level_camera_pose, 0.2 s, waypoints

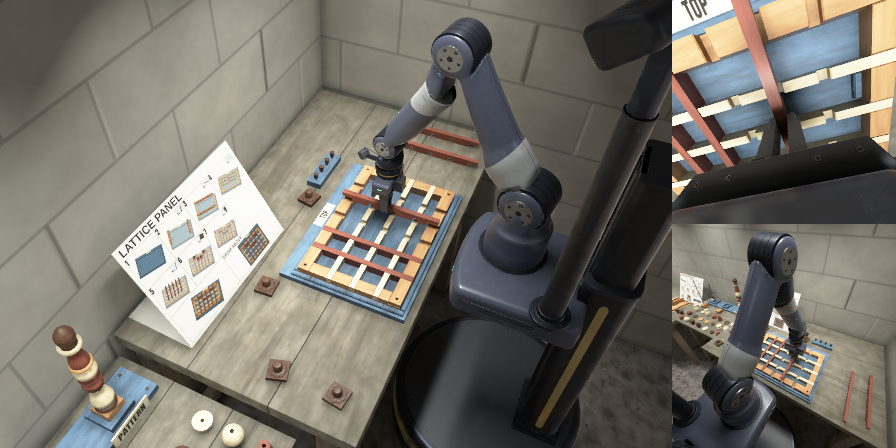R 130 1162 1144, 1 100 0, 43 0 90, 13. Base. Camera 1227, 0 73 68, 100 1 0
R533791536501600500543500590013 B500500500

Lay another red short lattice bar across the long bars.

R533793537501600501543499590000
